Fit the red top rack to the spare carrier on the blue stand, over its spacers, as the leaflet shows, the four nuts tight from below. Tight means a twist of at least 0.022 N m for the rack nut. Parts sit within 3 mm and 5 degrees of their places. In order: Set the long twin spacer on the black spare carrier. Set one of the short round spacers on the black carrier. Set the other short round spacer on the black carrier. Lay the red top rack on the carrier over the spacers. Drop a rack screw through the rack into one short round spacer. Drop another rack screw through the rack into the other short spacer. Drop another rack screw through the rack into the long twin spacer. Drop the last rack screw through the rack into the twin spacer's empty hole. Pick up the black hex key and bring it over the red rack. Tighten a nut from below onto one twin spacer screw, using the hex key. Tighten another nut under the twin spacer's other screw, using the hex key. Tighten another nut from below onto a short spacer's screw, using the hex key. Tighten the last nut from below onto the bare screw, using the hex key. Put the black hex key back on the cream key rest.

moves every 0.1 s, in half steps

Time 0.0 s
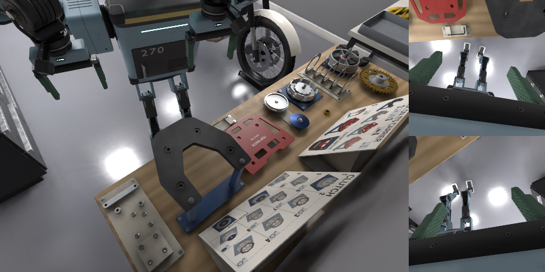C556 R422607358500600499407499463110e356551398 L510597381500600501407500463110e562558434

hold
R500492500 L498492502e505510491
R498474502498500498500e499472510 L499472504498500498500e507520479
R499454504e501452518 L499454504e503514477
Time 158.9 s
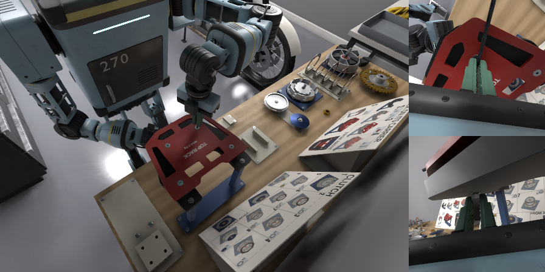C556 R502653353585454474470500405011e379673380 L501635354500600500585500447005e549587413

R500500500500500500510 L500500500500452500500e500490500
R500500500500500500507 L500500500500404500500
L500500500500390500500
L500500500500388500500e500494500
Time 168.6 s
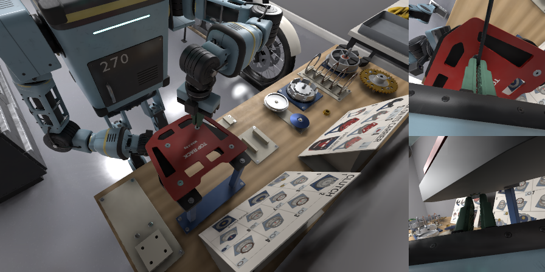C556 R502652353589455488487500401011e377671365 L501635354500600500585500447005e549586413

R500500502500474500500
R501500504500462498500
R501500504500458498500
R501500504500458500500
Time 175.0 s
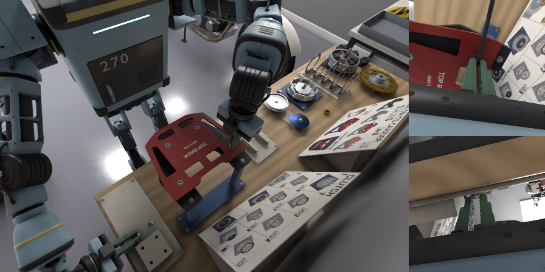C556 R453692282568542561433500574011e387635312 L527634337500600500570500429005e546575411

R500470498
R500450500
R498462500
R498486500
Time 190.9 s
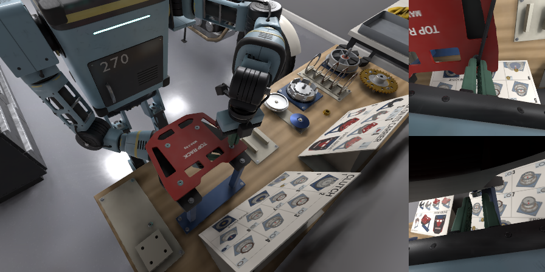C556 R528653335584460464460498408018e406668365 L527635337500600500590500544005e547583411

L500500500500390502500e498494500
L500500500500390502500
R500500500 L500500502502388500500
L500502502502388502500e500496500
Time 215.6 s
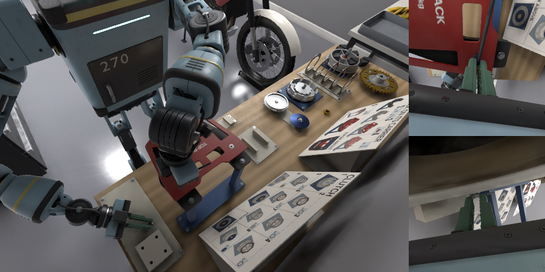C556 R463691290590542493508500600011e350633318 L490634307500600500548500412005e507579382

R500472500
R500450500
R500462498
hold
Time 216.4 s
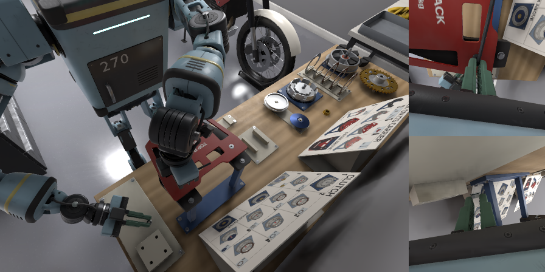C556 R463683290591541492511494599011e348626315 L490634307500600500548500412005e507579382

R510470525568542480500 L500502500
R510466531583548474500
R510466531585546470500
R509466531586544467500
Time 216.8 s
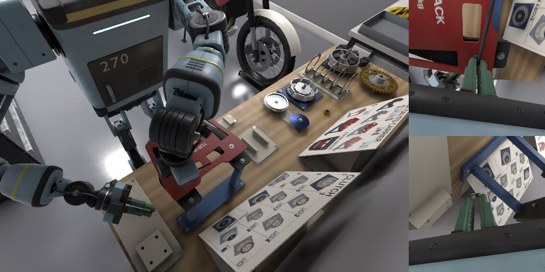C556 R466676297594530482534434567011e344633321 L490635307500600500548500412005e507579382

R508464529586542465500
R510464529586538463500 L500500500
R508466529585536459500
R508466529585534458500e508580600
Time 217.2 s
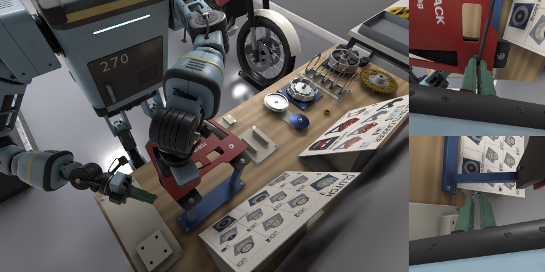C556 R468669304594518470519402501011e342647336 L490635307500600500548500412005e507579382

R508464529585530456500e520578608
R510464529582524450500e527568605
R510468529581520446500e535558604
R514470524579516444500e545550601
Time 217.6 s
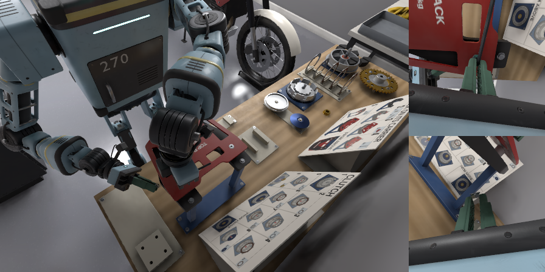C556 R470661311592504461478422441011e347662360 L490635307500600500548500412005e507579382

R519470518572512441500e552542592
R526478510564506438500
R531484502555504435500
R538488495547502433500
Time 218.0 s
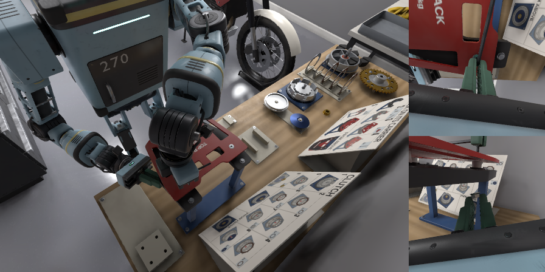C556 R476657312586480453450476417011e360670375 L490635307500600500548500412005e507579382

R541494488537500434500
R525498490520500459500
hold
hold
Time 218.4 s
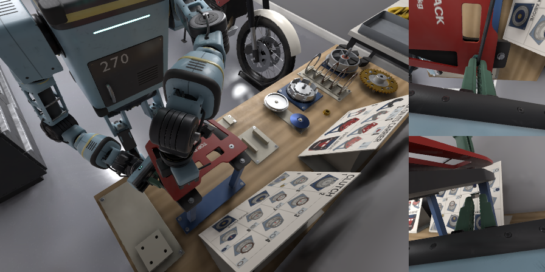C556 R481656311579466450447500415011e369672376 L490635307500600500548500412005e507579382

hold
hold
R502500500
hold
hold
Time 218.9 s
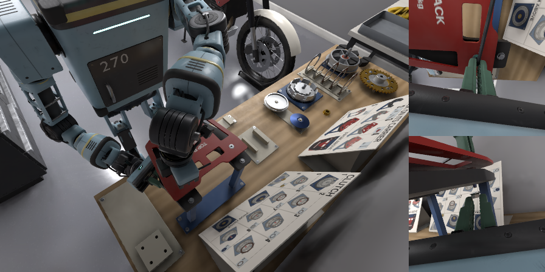C556 R481656311579466450447500415011e369672376 L490635307500600500548500412005e507579382

R513498494497498496500 L500500500500478500500
R530496484495498493500 L500502500500448500500
R539496476495498491500 L500502500500434500500e496494499
R541496476497498490500 L500502500500432500500
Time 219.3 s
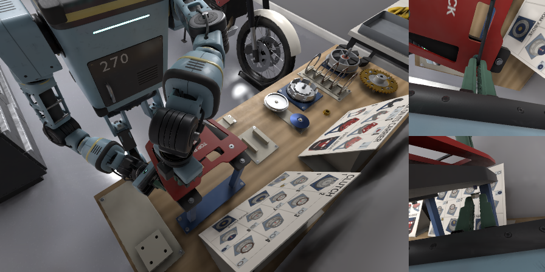C556 R486655308578461452448500415011e375672370 L490635307500600500573500432005e507578382

R532494483497498492500 L500500500500450500500
R517494492
R508492497498500498500
R502492498 L500500500500500500500
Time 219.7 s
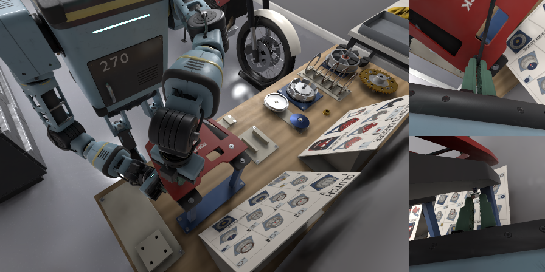C556 R491654305577457453448500414011e380671366 L490635307500600500586500450005e506578382

R500492500
R500490500
hold
hold
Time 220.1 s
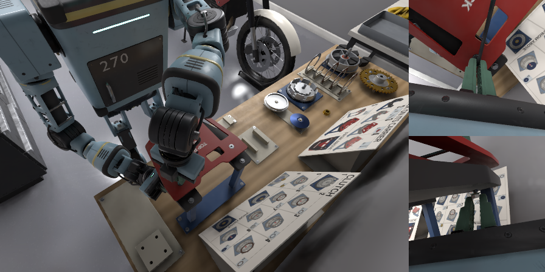C556 R491653305577457453448500414011e380671367 L490634307500600500587500450005e506578382

hold
R498502500500500500500
R496510503500500502500
R485514508503500506500
R474514516505502509500
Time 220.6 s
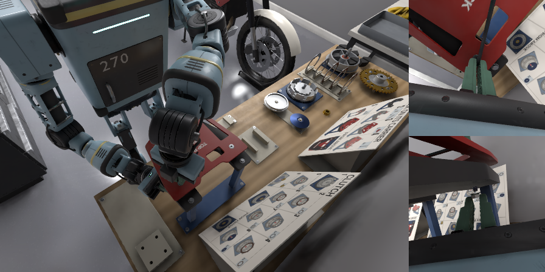C556 R488655307578460452448500415011e378671368 L490635307500600500586500450005e506578382

R466512519505502509500
R468510517505502509500
R481506511
hold
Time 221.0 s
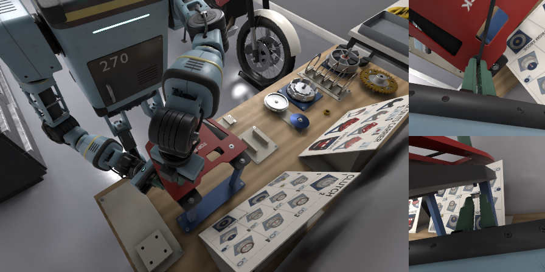C556 R483656310580465450447500415011e372672374 L490635307500600500586500450005e506578382

hold
hold
R515498492497498496500 L500502500
R528494484495498493500
R531492479493498491500e531498459
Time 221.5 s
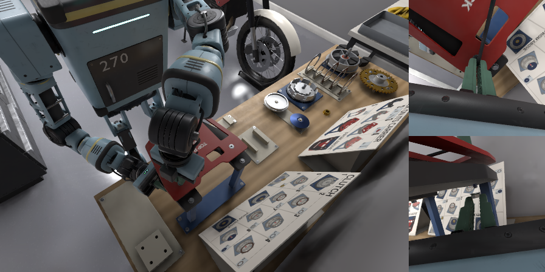C556 R486656308579462452448500415011e375672371 L490635307500600500586500450005e506578382

R530494484493498491500e529498462
R519492489e521498477
R507490495
R502490498500500500500
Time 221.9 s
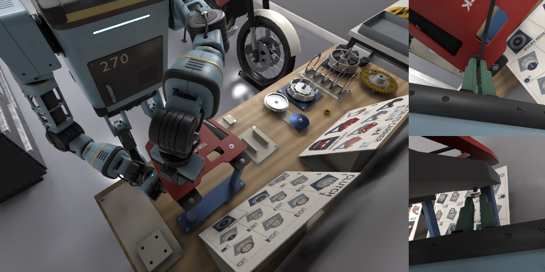C556 R490654305578457454448499414011e379671365 L490635307500600500586500450005e507578382

R502494498
R502496500
R502498502
hold
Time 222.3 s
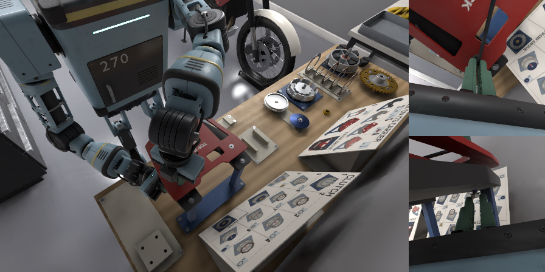C556 R491653305578457453448499414011e379671365 L490635307500600500586500450005e507578382

R501498504
R498498502
hold
R498498500498500498500
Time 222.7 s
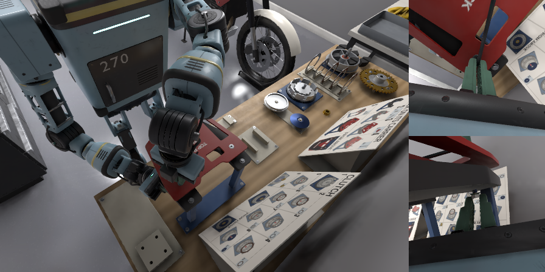C556 R490653305578458453448499414011e379671366 L490635307500600500586500450005e506578382

R500498498
hold
R502498498
R502498500
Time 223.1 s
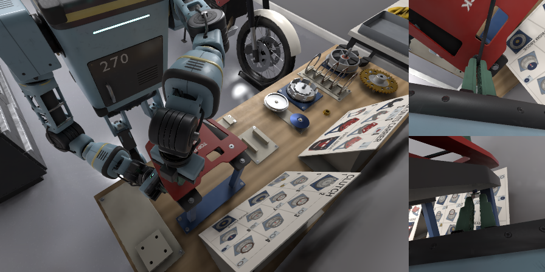C556 R490653305577457454448499414011e379671365 L490635307500600500586500450005e507578382

hold
R500496502
R500494500
R500494500
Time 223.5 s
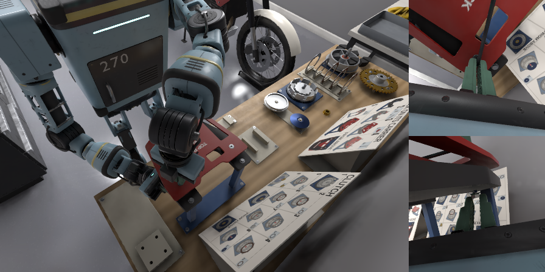C556 R490653305577457454448499415011e379671366 L490634307500600500586500450005e506578382

hold
hold
R500498500 L500504500500546500500
R500500500 L500502500500594500500
R500500500500500500500 L500504500500610500500e500502500
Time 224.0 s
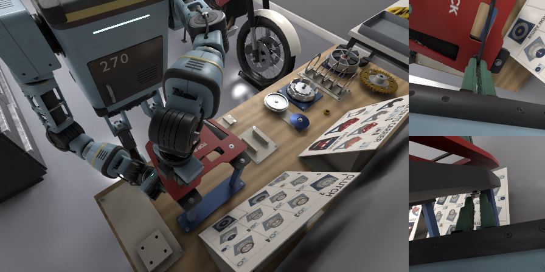C556 R490653305577457454448499415011e379671365 L490634307500600500564500423005e507579382

L500502500500610500500
L498502500500610498500
L498504500500610498500
L500502500500610500500e502502500
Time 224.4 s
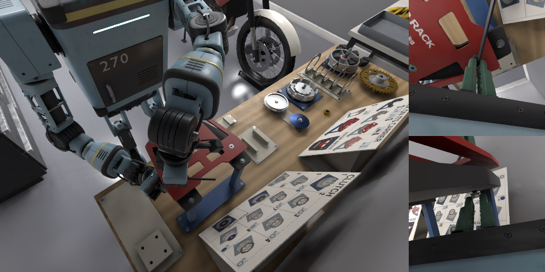C556 R490653305577457453448499415011e379671366 L490635307500600500487500401005e507580382

L500502502502612500500
L500502502500610500500
L498502500500608500500
L500502502500608498500e502500498
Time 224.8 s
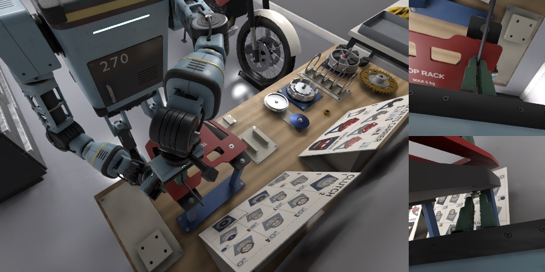C556 R490653305578457454448499415011e379671366 L490635307500600500417500444005e508581382

L500502502500610498500
L500500502502610500500
L500502500502610500500
L500502500500610498500e500500500
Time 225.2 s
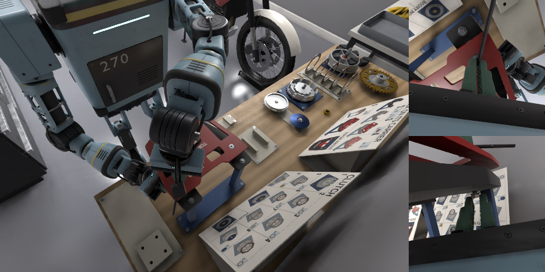C556 R490653305577457454448499415011e379671366 L490635307500600500403500524005e508581382

L500502500500610498500
L500500500500610500500
L500502500500608500500
L500502500500608498500e502498500
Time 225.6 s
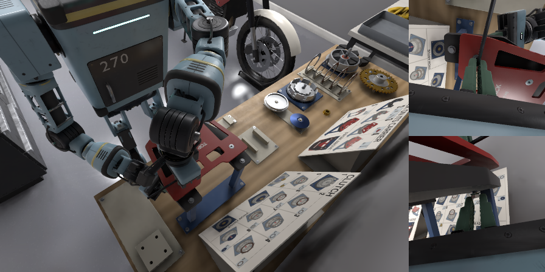C556 R490653305577457454448499415011e379671366 L490635307500600500453500588005e508582382

L500500500500610498500
L500500500500610500500
L502500500500608500500
L502502500500610498500e498498498
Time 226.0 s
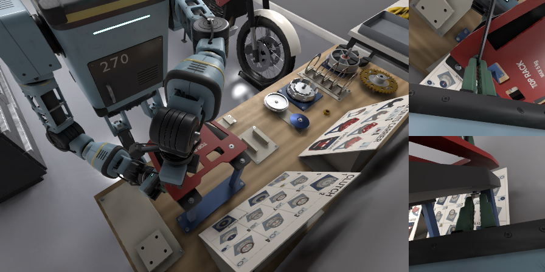C556 R490653305577457454448499415011e379671366 L490635307500600500534500594005e508582382

L500502500500610498500
R500498500 L500500500500610498500
L500502498500610500500
L500500498500610500500e496500499
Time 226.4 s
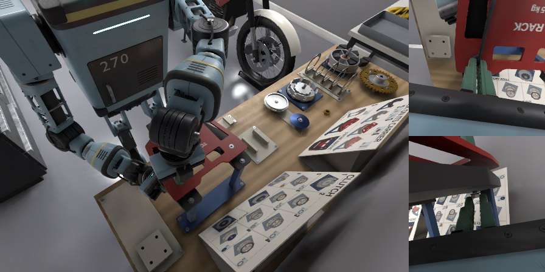C556 R490653305578457454448499415011e379671366 L490635307500600500593500538005e508583382

L500500500500602500500
L500500500500562500500
L500502500500520500500
hold
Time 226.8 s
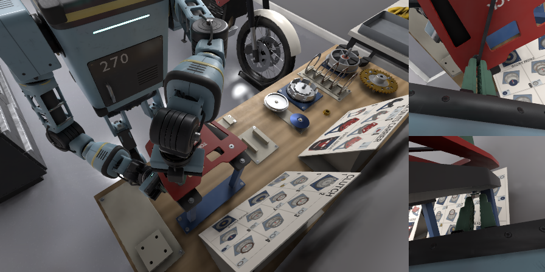C556 R490653305577457454448499415011e379671366 L490635307500600500599500490005e507583382

hold
R500500500500500500510 L500502500500452500500
R500500500500500500507 L500502500500406500500e500496500
L500502500500392500500
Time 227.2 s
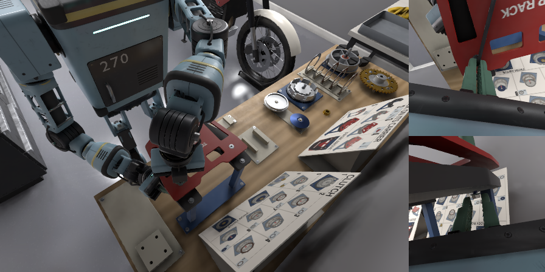C556 R490653305577457454448499415018e379671366 L490635307500600500597500525005e507582382

L502500500500390500500
L502500500500388502500
L500500502500388502500e502494502
L500500502500390500500
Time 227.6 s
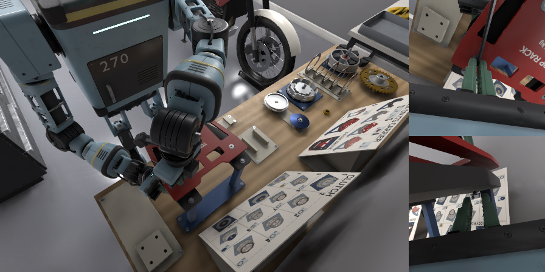C556 R490653305577457453448499415018e379671366 L490635307499600500545500589005e508582382

L500500502500390500500
L500502500500390500500
L500500500502388500500e498494498
L500500502502388502500
